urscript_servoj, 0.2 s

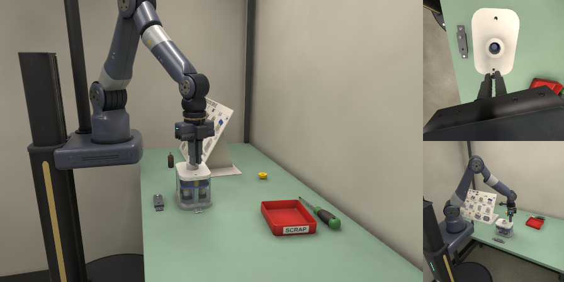R joints 53 39 92 0 49 -162, 328 -351 977, 0 0 -100, 94 33 0, 10. Torso joints 586. Base. Camera 174 -1201 1276, 23 94 -27, 97 -23 0
servoj([0.9182, 0.6822, 1.6018, 0.0022, 0.8561, -2.8262])
rq_move(232)
set_torso([0.586])
set_base([0.000, 0.000, 0.0000])

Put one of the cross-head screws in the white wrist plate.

servoj([0.9178, 0.6864, 1.5996, 0.0014, 0.8553, -2.8251])
rq_move(255)
